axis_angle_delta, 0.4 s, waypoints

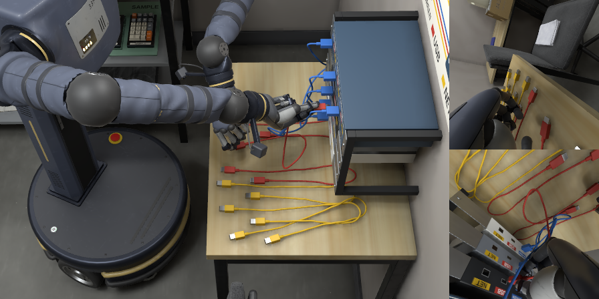R 645 53 192, 71 71 -1, -17 15 -97, 0, tips 13 40 124, 16 57 126, 6 45 62, -10 42 57, -22 42 51. L 490 4 43, 49 11 -87, -22 98 1, 16, tips 17 -25 106, 17 -69 108, 7 -44 74, -10 -40 66, -21 -40 59. Camera 886 -827 1394, -26 49 -84, 90 43 -3

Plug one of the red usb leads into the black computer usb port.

right position: -0.1 0.0 0.0; rotation: -0.14 -0.44 0.89 0.1; thumb: 0.6 3.3 -1.8; index: 0.7 -3.6 -2.0; middle: 0.0 -0.1 0.0; ring: 0.0 0.0 0.0; little: 0.1 -0.1 0.0
left position: 0.0 0.0 0.0; gripper: 1.6; thumb: 0.0 0.0 0.0; index: 0.0 0.1 0.0; middle: 0.0 0.0 0.0; ring: 0.0 0.0 0.0; little: 0.0 0.0 0.0
